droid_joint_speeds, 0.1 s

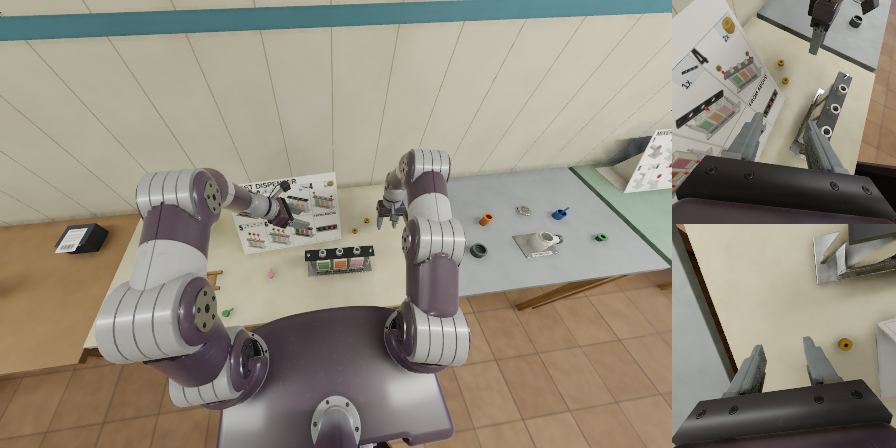R joints 12 62 5 79 -2 41 -8, 501 -287 944, -14 1 -99, 4 100 0, 52. L joints 0 16 51 79 69 43 50, 486 46 1075, 19 -64 -74, -96 -29 1, 56. Torso joints 844. Base. Camera 15 -10 1709, 56 -8 -82, -14 -99 0

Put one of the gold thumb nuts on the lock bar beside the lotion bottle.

[-0.20, 0.22, -0.05, -0.30, -0.20, -0.04, -1.09, 0.45, 0.00, 0.00, 0.00, 0.00, 0.00, 0.00, 0.00, 0.40, 0.000, 0.000, 0.000, 0.00]
